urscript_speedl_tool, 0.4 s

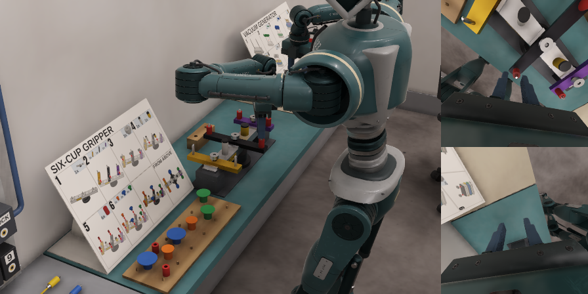R 260 855 1948, 1 100 0, 79 0 -61, 39. L 117 887 1609, 0 100 0, -3 0 100, 28. Base. Camera 1027, 0 50 86, 100 0 0

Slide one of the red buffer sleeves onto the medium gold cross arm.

speedl(in_tool([0.000, 0.000, 0.000, 0.00, 0.00, 0.00]), a=5) # right
rq_move(165) # right
speedl(in_tool([0.117, -0.207, -0.022, 0.00, 0.00, 0.00]), a=5) # left
rq_move(191) # left
set_base([0.000, 0.000, 0.000])
